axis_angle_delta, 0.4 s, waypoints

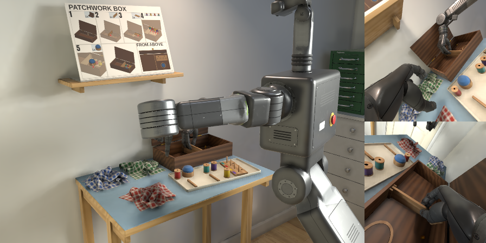R 580 -136 56, -5 4 -100, 23 97 3, 1, tips 15 39 124, 23 55 125, 6 55 124, -10 43 56, -22 42 51. L 462 177 172, 26 -22 -94, -73 60 -34, 73, tips 15 -2 125, 24 -90 126, 6 -91 125, -10 -40 66, -21 -39 60. Base. Camera -393 1082 604, 62 -74 -26, -77 -64 -2

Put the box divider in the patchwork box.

right position: 0.0 0.1 -0.5; gripper: 0.0; thumb: 0.4 2.9 -1.4; index: -0.3 -1.6 -0.7; middle: -0.1 -1.0 -0.4; ring: 0.0 0.0 0.0; little: 0.0 0.0 0.0
left position: 0.0 0.0 0.0; gripper: 7.3; thumb: 0.0 0.0 0.0; index: 0.0 0.0 0.0; middle: 0.0 0.0 0.0; ring: 0.0 0.0 0.0; little: 0.0 0.0 0.0
base: 0.0 0.0 0.0
